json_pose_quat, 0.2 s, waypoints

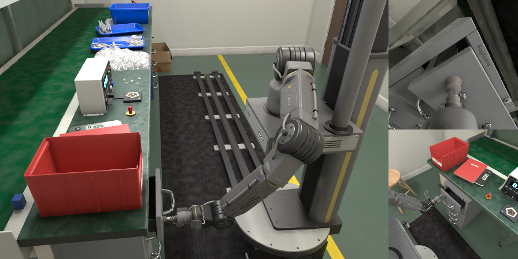R 535 269 55, 100 0 0, 0 -34 94, 40. Base. Camera 505 952 801, -10 -85 -52, -99 11 0
{"arm": {"position": [0.535, 0.269, 0.055], "rotation": [0.405, 0.579, 0.405, 0.580], "gripper": 0.040}, "base": [0.000, 0.000, 0.000]}

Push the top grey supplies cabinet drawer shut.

{"arm": {"position": [0.564, 0.269, 0.055], "rotation": [0.404, 0.580, 0.407, 0.579]}}
